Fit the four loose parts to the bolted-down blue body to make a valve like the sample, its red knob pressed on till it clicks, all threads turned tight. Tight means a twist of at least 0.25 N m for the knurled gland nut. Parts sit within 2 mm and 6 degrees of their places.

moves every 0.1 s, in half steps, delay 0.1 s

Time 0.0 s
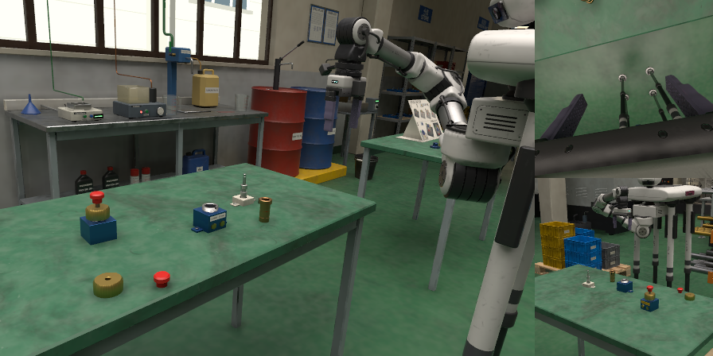C517 R551541504501600500567499574110e628513541

hold
B503503503
B510511509
B519521517
B526529524
B529533527
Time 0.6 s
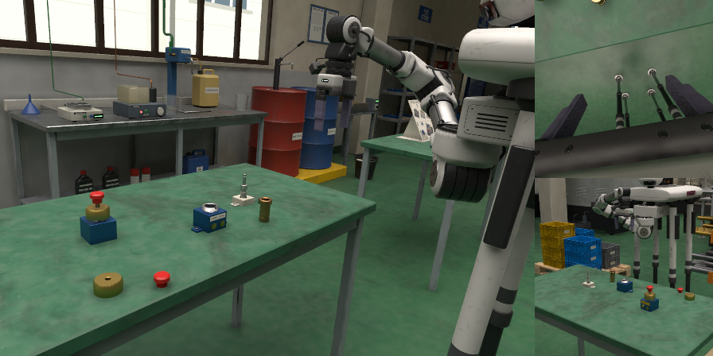C517 R542541499500600500565500576110e620513540

B528531525
B521523520
B512513511
hold
hold
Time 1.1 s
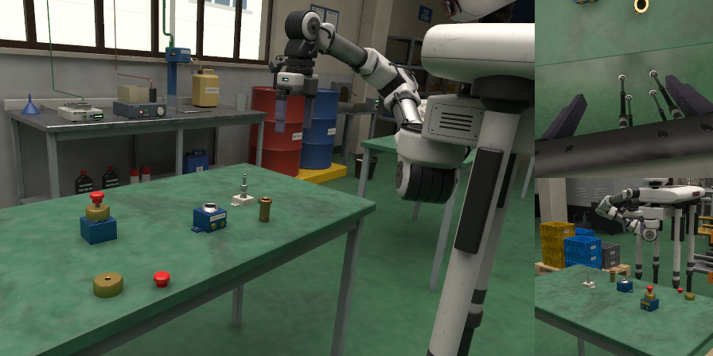C517 R520541489501600500559499581110e593513534

hold
hold
hold
hold
R500502504500502500500
R494510518500516500500
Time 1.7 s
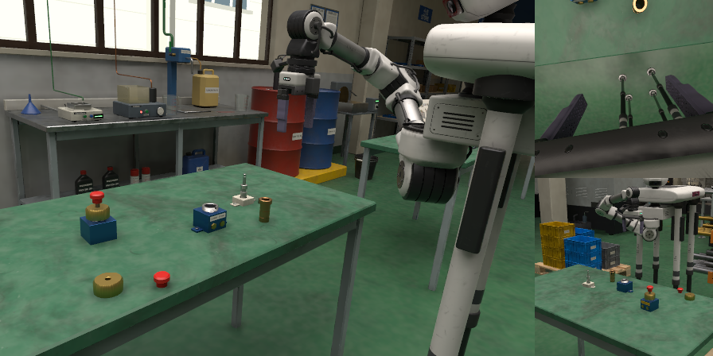C517 R521541489501600500559499580110e593513535

R487522537500534500460
R479532558500558500460
R473540572500576500460e520504502
R473542574500584502500e512512505
R473544572502586502464e508512505
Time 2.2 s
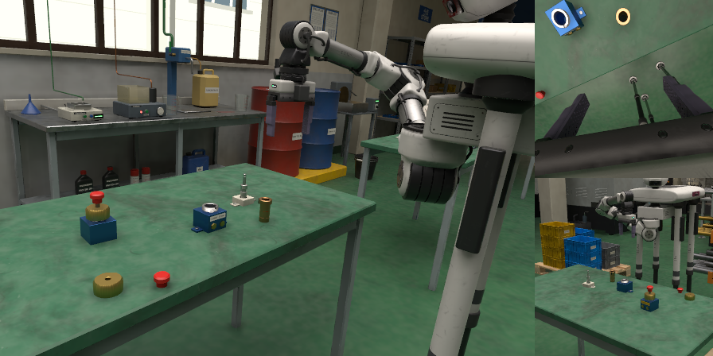C517 R517547500501600500585499553096e597513534

R476546568502588500500e501524512
R478548562500588500500e499520510
R479558556500586502500e501520510
R481566551502586502500e501528512
R486572539500578500500e499530514
